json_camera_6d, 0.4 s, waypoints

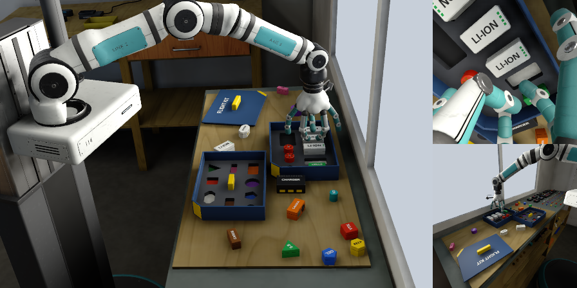R 298 -35 1583, 9 85 52, -7 53 -85, 31, tips 0 17 119, 82 -27 148, 16 22 146, -16 22 147, -72 -24 149. Base. Camera 1708, -8 -85 -52
{"arm": {"position": [0.298, -0.035, 1.583], "rotation": [0.994, -0.038, -0.104, -0.068, 0.530, -0.846], "gripper": 0.031, "thumb": [0.000, 0.017, 0.119], "index": [0.082, -0.027, 0.148], "middle": [0.016, 0.022, 0.146], "ring": [-0.016, 0.022, 0.147], "little": [-0.072, -0.024, 0.149]}, "base": [0.000, 0.000, 0.000]}

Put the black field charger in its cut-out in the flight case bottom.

{"arm": {"position": [0.283, -0.019, 1.558], "rotation": [0.993, -0.032, -0.111, -0.077, 0.529, -0.845], "gripper": 0.038, "thumb": [0.000, 0.028, 0.101], "index": [0.076, -0.025, 0.149], "middle": [0.015, 0.022, 0.146], "ring": [-0.016, 0.021, 0.147], "little": [-0.063, -0.020, 0.149]}, "base": [0.000, 0.000, 0.000]}
